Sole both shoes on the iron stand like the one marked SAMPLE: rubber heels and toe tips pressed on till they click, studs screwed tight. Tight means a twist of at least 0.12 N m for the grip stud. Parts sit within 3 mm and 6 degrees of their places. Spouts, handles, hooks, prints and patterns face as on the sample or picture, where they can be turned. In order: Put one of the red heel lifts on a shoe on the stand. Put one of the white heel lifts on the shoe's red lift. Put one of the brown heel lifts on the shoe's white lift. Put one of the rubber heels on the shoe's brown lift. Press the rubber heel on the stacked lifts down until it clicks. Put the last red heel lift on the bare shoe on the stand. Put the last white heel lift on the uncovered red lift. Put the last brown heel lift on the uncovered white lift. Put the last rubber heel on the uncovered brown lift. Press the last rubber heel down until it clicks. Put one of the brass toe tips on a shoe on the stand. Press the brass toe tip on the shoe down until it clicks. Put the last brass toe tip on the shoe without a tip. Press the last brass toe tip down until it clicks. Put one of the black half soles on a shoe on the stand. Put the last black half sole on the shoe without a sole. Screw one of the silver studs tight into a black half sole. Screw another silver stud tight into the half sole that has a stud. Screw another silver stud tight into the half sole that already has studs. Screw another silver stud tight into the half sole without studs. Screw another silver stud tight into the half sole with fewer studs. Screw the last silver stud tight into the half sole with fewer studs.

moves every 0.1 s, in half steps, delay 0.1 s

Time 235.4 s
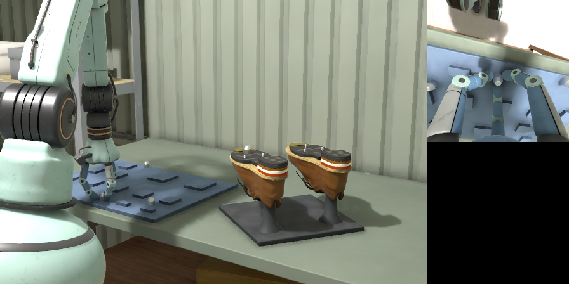C513 R428625630500600500441500581019t500484646i515508646m484509646e430481599

Rt500505500i496498500m504498500
Rt500501499i498499499m502499499
Rt500503497i494497496m506496496
Rt500507496i490494494m510494494
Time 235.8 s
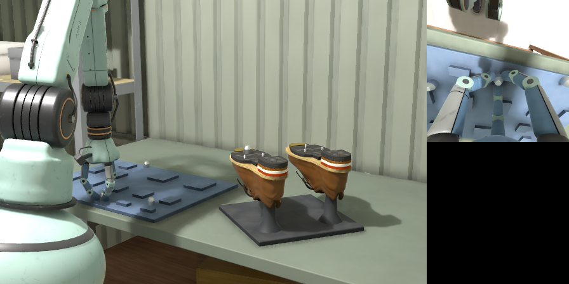C513 R428625630500600500441500581015t500486647i514508647m486509647e430481599

R500498500t500508496i490494494m511494494
R500490500m510495495
R502478499
R506462499500498500500
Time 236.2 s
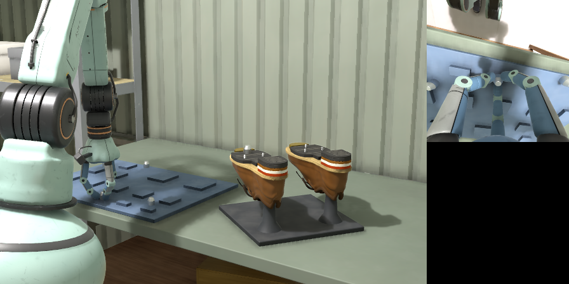C513 R428624631500600500441500581013t500487646i513507646m486508646e430480598

R510448497500496500500
R519442493500494500500
R527440491500490500500
R535444489500488500500
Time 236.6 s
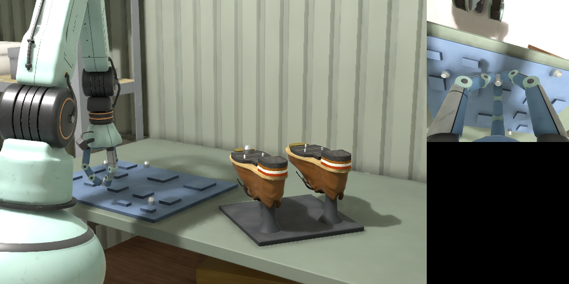C513 R430613630500600500439500579013t500487646i513507645m486508646e430474588

R541450488499486498500
R548454486499484498500
R555458482499482498500
R564462479497478499500
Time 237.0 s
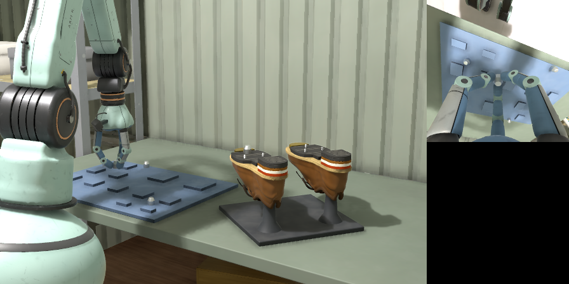C513 R439602627500600500431499572013t500487646i513507645m486508646e430469576

R573464479498474501500i491496496
R583464475500472500500
R588464472499468498500
R591462470499466498500
